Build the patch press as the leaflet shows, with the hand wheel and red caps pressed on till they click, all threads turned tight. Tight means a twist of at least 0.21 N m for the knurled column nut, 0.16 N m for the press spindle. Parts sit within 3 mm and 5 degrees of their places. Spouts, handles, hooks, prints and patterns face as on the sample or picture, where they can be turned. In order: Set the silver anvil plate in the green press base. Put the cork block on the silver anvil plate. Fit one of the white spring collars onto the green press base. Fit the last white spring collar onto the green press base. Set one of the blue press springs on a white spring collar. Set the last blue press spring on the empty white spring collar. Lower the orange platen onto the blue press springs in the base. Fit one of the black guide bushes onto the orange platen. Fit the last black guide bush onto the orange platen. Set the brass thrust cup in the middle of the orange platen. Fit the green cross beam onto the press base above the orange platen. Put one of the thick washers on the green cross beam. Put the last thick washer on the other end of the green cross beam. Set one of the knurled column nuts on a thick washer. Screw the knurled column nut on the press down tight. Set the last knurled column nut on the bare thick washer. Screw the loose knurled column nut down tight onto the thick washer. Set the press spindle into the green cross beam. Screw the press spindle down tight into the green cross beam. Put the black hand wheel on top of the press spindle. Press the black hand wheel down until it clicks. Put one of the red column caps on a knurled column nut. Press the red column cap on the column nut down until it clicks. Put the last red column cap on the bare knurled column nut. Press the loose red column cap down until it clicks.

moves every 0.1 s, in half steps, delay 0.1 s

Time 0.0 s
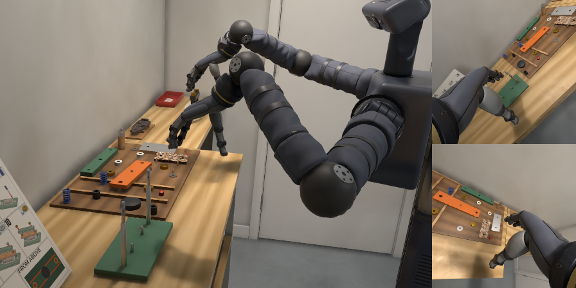C519 R497583621500600500409500542096t515488623i521606624m504606625r487607622l472604602e579563659 L495589504500600500591500458096t515512623i521394624m504394625r487393622l472396602e551580432

hold
R506500505
R512500514
R524500530
R538500545
R551500560
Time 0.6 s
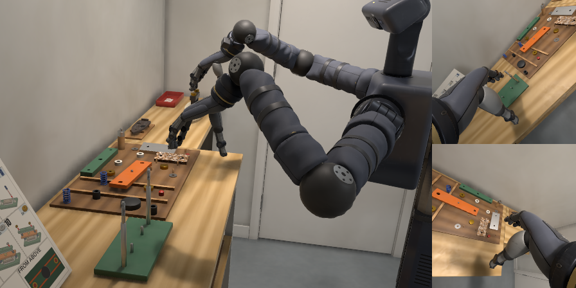C519 R501583627500600500409500542096t515488623i521606624m504606625r487607622l472604602e583564664 L495589504500600500591500458096t515512623i521394624m504394625r487393622l472396602e551580432

R562500572
R568498580
R569498581
R568500580
R568500577
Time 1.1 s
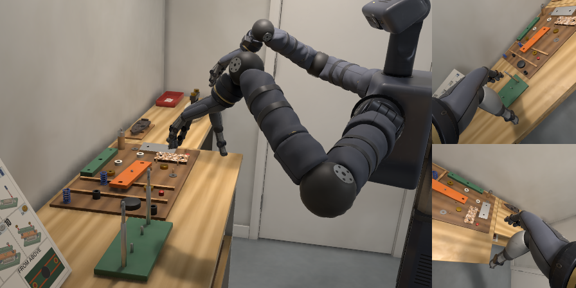C519 R519583647499600500409499542096t515488623i521606624m504606625r487607622l472604602e604567679 L495589504500600500591500458096t515512623i521394624m504394625r487393622l472396602e551580432

R569500578
R568500580
R564500576
R560500570
R550498558
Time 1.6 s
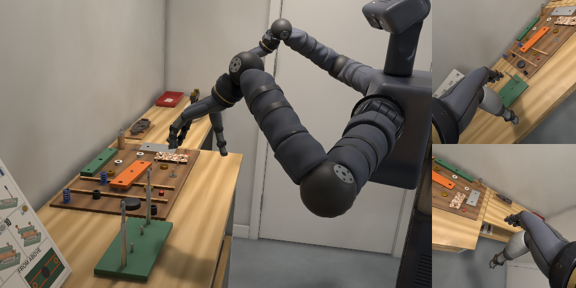C519 R537583668500600500409500542096t515488623i521606624m504606625r487607622l472604602e627569686 L495589504500600500591500458096t515512623i521394624m504394625r487393622l472396602e551580432

R538500545
R527500533
R520500523
R512500514
hold
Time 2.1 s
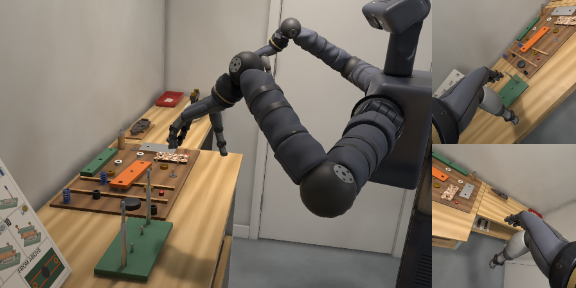C519 R544583676500600500409500542096t515488623i521606624m504606625r487607622l472604602e636570687 L495589504500600500591500458096t515512623i521394624m504394625r487393622l472396602e551580432

hold
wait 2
Li501500500r500511501l500502501
Li502500500m501500500r500542494l502524507
Lm502500500r502564467l506554496
Li502500500r503552448l507562468
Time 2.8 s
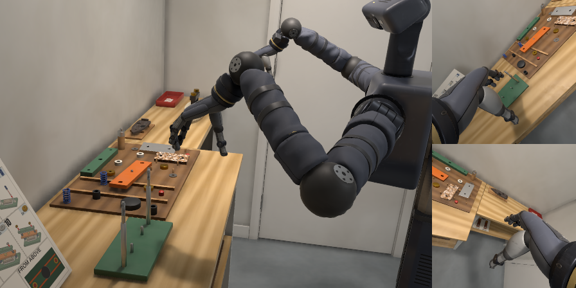C519 R544583676500600500409500542096t515488623i521606624m504606625r487607622l472604602e636570687 L495589504500600500591500458096t515512623i523395624m505394625r488436614l474422609e551580432

Lr502525456l504539454
Ll502512462
Lr500500495
Lr500499495l501499494
B500500497
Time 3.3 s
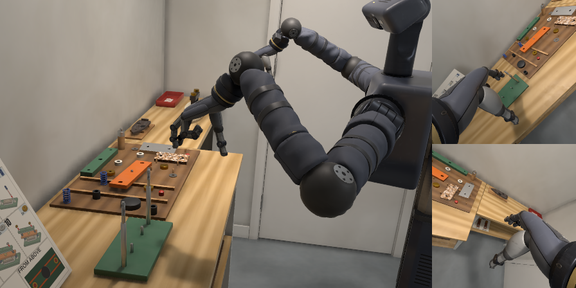C519 R544583676500600500409500542096t515488623i521606624m504606625r487607622l472604602e636570687 L495589504500600500591500458096t515512623i524395624m506394625r490460570l479461561e551580432

Ll500500499 B500500489
B500500477
R503500503 B500500466
L502498504 B500500456
R503500503 B500500447
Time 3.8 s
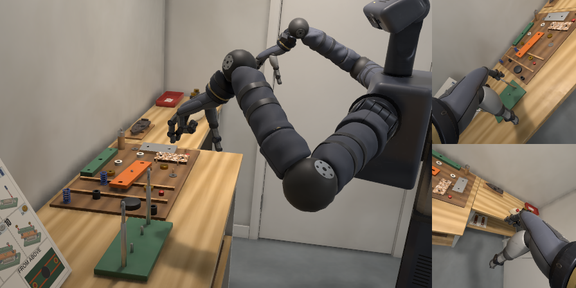C519 R557583684500600500414500550096t515488623i521606624m504606625r487607622l472604602e649570686 L492589517500600500587500450096t515512623i524395624m506394625r490460567l479461560e541580440

B500500438
R501500501 L501500501 B500500432
L500500503 B500500427
B500500423
R503500500 B500500421
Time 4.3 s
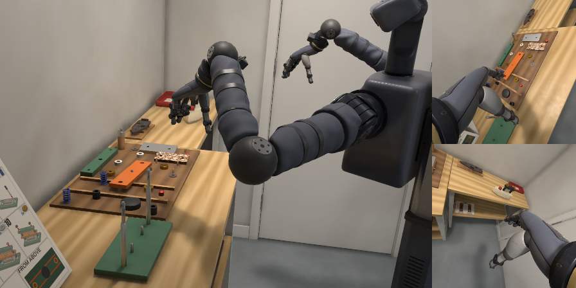C519 R594583699500600500429500571096t515488623i521606624m504606625r487607622l472604602e685570677 L489589555500600500571500430096t515512623i524395624m506394625r490460567l479461560e516579467

B500500420
B500500421
B500500424
B500500428
B500500434
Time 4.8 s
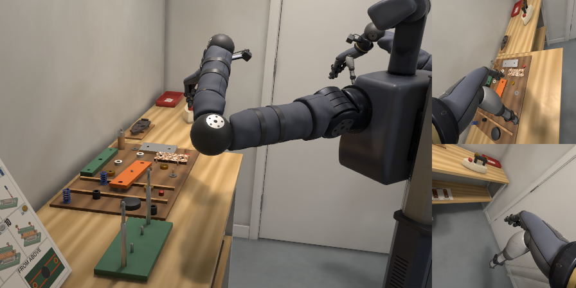C519 R640583704500600500452500588096t515488623i521606624m504606625r487607622l472604602e720570657 L497589595500600500548500412096t515512623i524395624m506394625r490460567l479461560e499579504

B500500441
B500500450
R497498500 L499500499 B500500459
B500500470
R497500500 L497500497 B500500481
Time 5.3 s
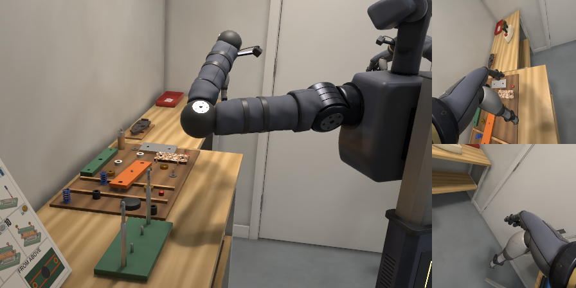C519 R667583700500600500469500595096t515488623i521606624m504606625r487607622l472604602e738570640 L508589618500600500532500405096t515512623i524395624m506394625r490460567l479461560e493579528

B500500491
R496500499 L498500496 B506500498
B516500501
B529500501
B540500500
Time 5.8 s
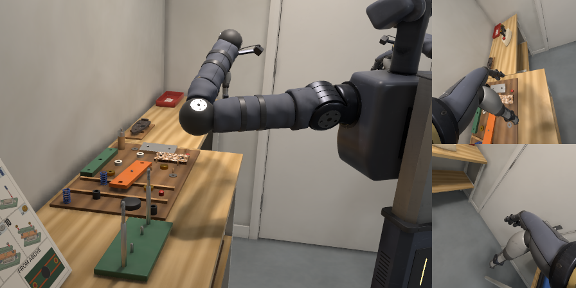C519 R668582704500600501470499595096t515488623i521606624m504606625r487607622l472604602e737570645 L507588624500600501530501405096t515512623i524395624m506394625r490460567l479461560e491579536

B550500500
B558500500
B563500501
B565500500
B564500500
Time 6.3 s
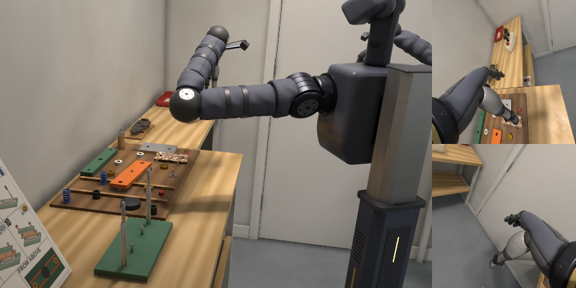C519 R659583731500600500470500595096t515488623i521606624m504606625r487607622l472604602e730570668 L499589652500600500530500405096t515512623i524395624m506394625r490460567l479461560e484579558

B562500500
B557500500
B549500500
B539500500
B528500500
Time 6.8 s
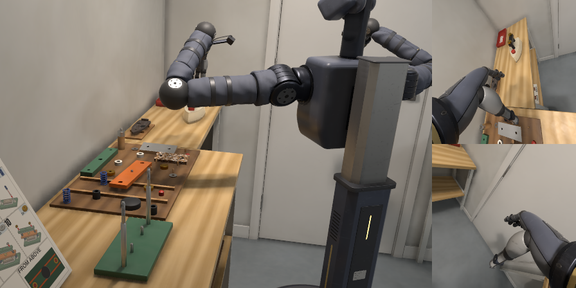C519 R649584763500600500470500595096t515488623i521606624m504606625r487607622l472604602e719570702 L489589683500600500530500405096t515512623i524395624m506394625r490460567l479461560e473579592

B516500500
B505500503
B500500512
B499500526
R497498500500498500500 B500500541
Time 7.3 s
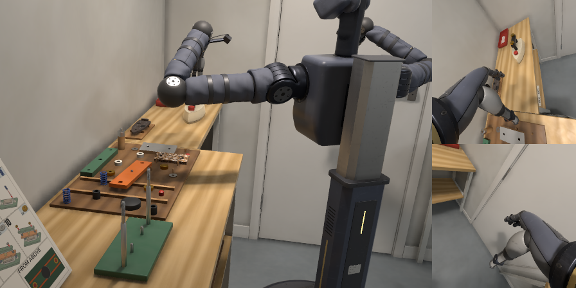C519 R643583767500600500467500594096t515488623i521606624m504606625r487607622l472604602e715570709 L486589681500600500534500406096t515512623i524395624m506394625r490460567l479461560e473579591

L496502502 B500500553
R493500502 B500500563
R497500497 L498500496 B500500569
B500500574
B500500575
